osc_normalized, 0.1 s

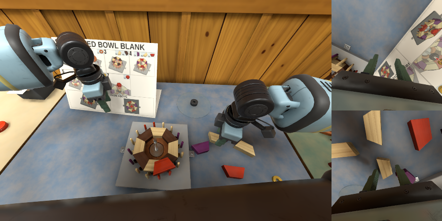R 384 -222 42, 0 0 -100, -90 44 0, 47. L 526 205 102, 0 1 -100, 98 19 0, 47. Base. Head -4 53. Camera 206 -5 458, 60 -4 -80, -7 -100 0

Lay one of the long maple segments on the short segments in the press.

[-0.001, 0.001, -0.036, 0.000, 0.000, 0.000, 0.15, 0.000, 0.000, 0.000, 0.000, 0.000, 0.000, 0.15, 0.000, 0.000, 0.000, 0.000, 0.000]
